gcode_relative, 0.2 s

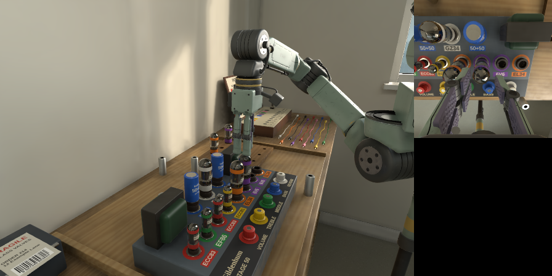R 553 122 196, 0 0 -100, 0 -100 0, 40. Base. Camera 339 727 432, 45 -83 -32, -88 -47 -1

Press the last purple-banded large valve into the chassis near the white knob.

G91 G1 X11.4 Y-20.1 Z24.7 A0.2 B-0.1 C-0.4 S47.7
